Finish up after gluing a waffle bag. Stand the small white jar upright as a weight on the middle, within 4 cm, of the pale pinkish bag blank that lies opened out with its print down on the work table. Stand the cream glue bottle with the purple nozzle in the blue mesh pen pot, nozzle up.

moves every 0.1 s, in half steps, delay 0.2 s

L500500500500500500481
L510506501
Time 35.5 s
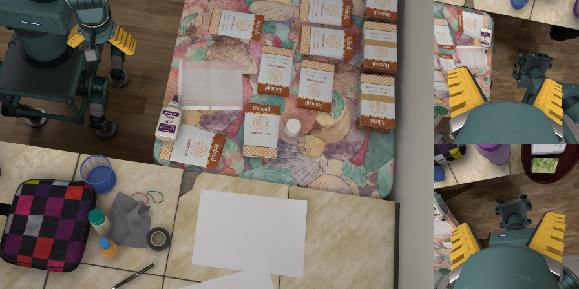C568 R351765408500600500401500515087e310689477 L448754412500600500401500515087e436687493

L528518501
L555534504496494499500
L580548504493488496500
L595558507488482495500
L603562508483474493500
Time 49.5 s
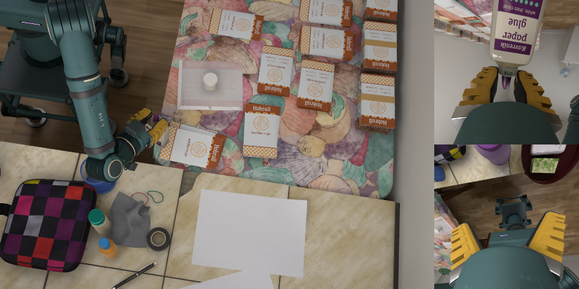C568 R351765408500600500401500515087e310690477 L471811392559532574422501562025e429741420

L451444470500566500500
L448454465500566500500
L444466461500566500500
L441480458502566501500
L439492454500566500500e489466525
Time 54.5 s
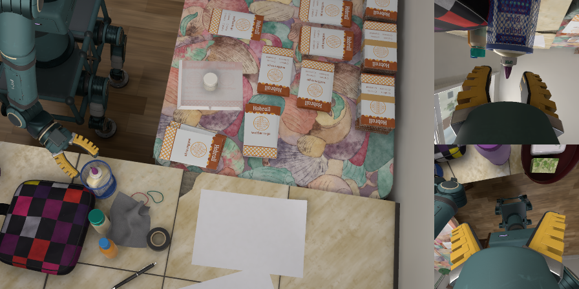C568 R351765408500600500401500515087e310689477 L427817366575532442563494577049e408725424

L474416520
L482424514
L488442508
L490460505
L496480502
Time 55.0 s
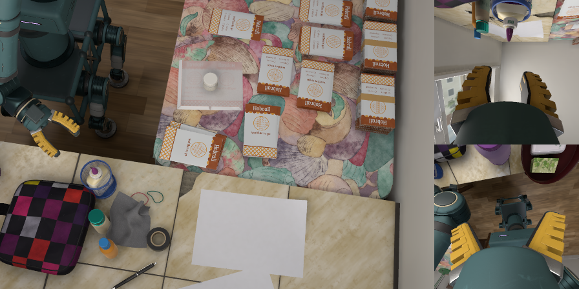C568 R351765408500600500401500515087e310689477 L420797372575532442563494578049e407710436

hold
hold
L500500500
hold
hold
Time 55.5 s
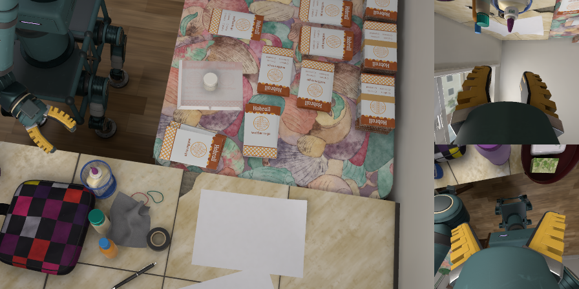C568 R351765408500600500401500515087e310689477 L419793372575532442562493578049e407706439

hold
hold
hold
hold
hold
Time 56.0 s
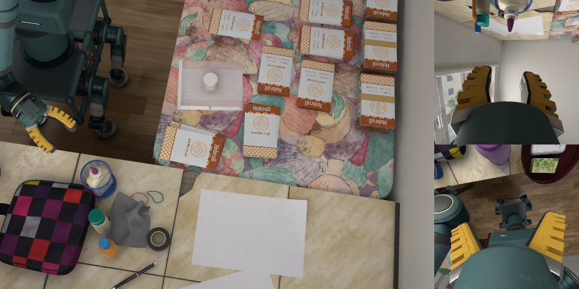C568 R351765408500600500401500515087e310689477 L419793373575532442562493578049e407706439

done
